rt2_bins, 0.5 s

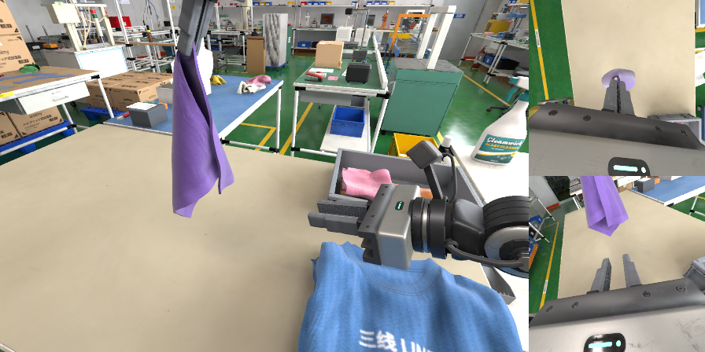R 406 42 194, 23 90 -36, 97 -25 -1, 22. L 450 263 407, -2 44 -90, 95 -27 -15, 3. Base. Head 20 34. Camera 123 30 447, 77 28 -57, 34 -94 0

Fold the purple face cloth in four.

0 128 128 128 128 128 128 203 128 128 128 128 128 128 255 128 128 128 128 128
